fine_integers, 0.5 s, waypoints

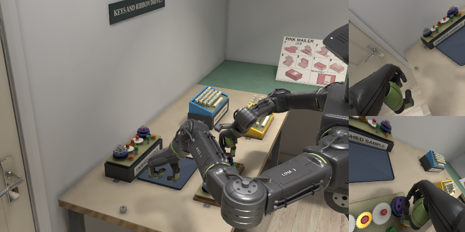R 437 -158 895, -3 3 -100, 71 -70 -4, 11, tips 15 27 108, 18 61 109, 6 45 63, -10 43 56, -22 42 51. L 517 256 1000, 0 -1 -100, -100 -2 0, 11, tips 17 -28 106, 18 -66 108, 6 -43 74, -10 -40 66, -21 -39 59. Base. Camera 66 1184 1687, 37 -83 -41, -91 -41 0
43677,-15835,89495,-28633,-12044,252,1088,1490,2683,10817,1781,6090,10880,623,4452,6325,-1013,4258,5621,-2199,4211,5129,51656,25564,100014,22367,-21969,30,1143,1734,-2827,10623,1778,-6596,10792,622,-4344,7398,-971,-4024,6628,-2130,-3861,5919,0,0,0

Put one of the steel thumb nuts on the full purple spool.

43746,-15808,89099,-28642,-12031,311,2141,1438,1874,10774,1681,7240,10849,623,4452,6525,-1013,4158,5721,-2199,4111,5229,51676,25543,100053,22240,-22071,44,1155,1731,-2747,10662,1779,-6581,10794,622,-4362,7389,-976,-4023,6639,-2077,-3887,5870,50,-22,0
